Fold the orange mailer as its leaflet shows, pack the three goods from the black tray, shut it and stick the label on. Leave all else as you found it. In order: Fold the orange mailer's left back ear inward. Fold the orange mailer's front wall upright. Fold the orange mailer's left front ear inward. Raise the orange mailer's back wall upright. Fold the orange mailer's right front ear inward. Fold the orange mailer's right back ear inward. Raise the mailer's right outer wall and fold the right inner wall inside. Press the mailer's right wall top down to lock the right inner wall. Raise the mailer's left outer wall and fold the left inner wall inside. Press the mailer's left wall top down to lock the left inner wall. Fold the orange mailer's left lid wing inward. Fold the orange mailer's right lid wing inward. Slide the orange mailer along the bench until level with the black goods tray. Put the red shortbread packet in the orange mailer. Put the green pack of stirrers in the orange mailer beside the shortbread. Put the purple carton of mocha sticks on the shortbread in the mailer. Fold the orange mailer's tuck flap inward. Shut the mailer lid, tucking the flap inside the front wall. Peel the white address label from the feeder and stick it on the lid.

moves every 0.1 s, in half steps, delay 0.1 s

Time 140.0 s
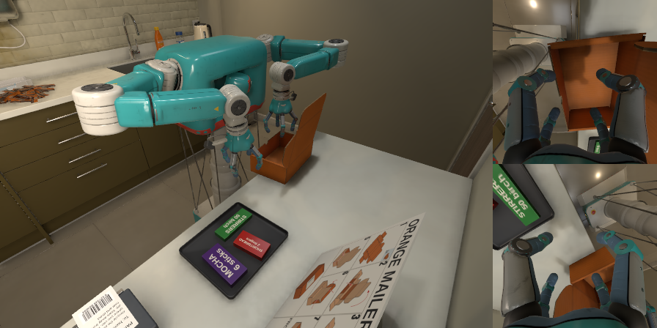C535 R494610404507599515541483590085t500451623i549500624m500549623r450500623e423549373 L530615465500600499599500511083t500549623i547500623m500453623r452500623e586555512

L511502481502486498500r498500500
L507498492
hold
hold
hold
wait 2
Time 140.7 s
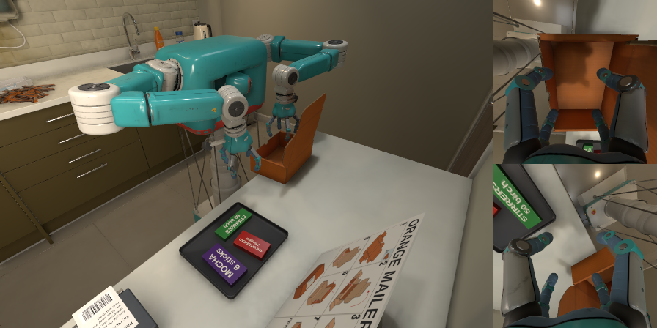C535 R494610404507599515542483589085t500451623i549500624m500549623r450500623e422549373 L531615463501600500599499517085t500550623i549500623m500451623r450500623e585555511

L498498502
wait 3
R505502484t500492501i509500500m500509501r492500500 L506514502
R514506467t500483501i517500500m500517501r484500500 L514534503
R524510448t500478500i524500499m500523499r477500499 L516554503
R533514432t500478495i526500493m500525493r474500493 L514568501
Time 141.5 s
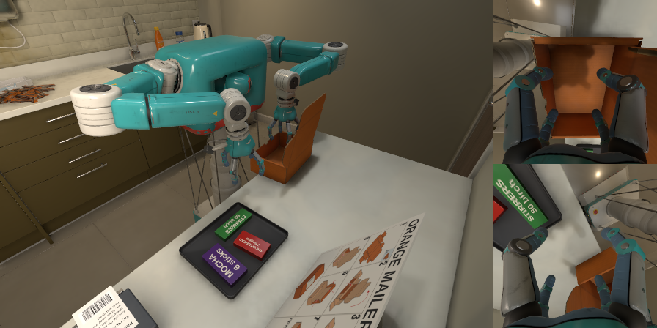C535 R497612397507599515542483589118t500434624i566500624m500565624r435500624e424551373 L534622463501600500599499517085t500550623i549500623m500451623r450500623e586559512

R538516425t500476488i526500487m500526487r474500487 L508576503
R542514427t500478485i521500486m500522486r478500486 L504574502
R549512435t500485489m500515490 L502560502e494530500
R558510450 L500544500
R567504487r497500498 L500532500
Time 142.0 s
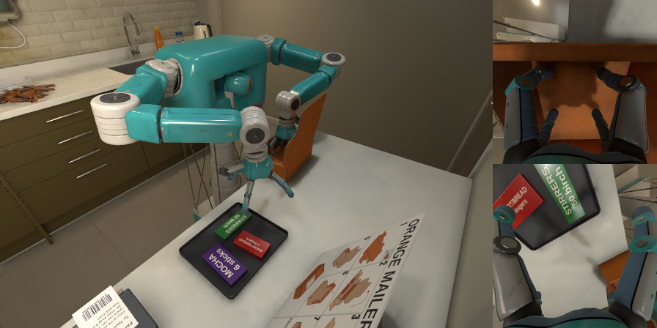C535 R510616379507599515542483589126t500406608i593500610m500594609r407500610e435556372 L535640463501600500599500517085t500550623i549500623m500451623r450500623e585569513

R570500525 L500522502
R565496543e563502511 L500516502m500499501
R547496542e547498510 L500516502
R499496536502504498500e502496500
R453494533502508498500 Lm500498502r500500501
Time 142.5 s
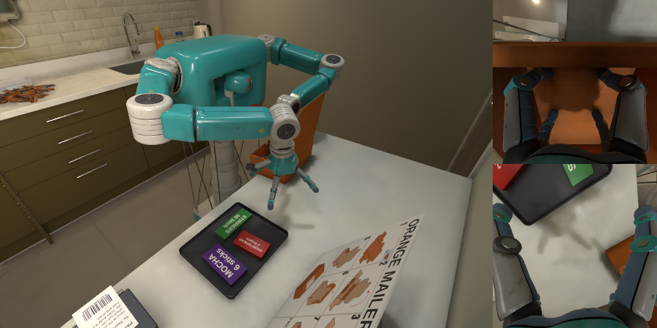C535 R523616388507599515542483589126t500405608i593500610m500595609r404500608e447557374 L535641463499600499599501517085t500550623i550500622m500451622r450500623e585570513

R437496537502510498500 Li500500501
R442502548504510498500
R460504551506512498500 Li500500501
R478500551506512496500
R496496552506512496500 Li500500501m500497501
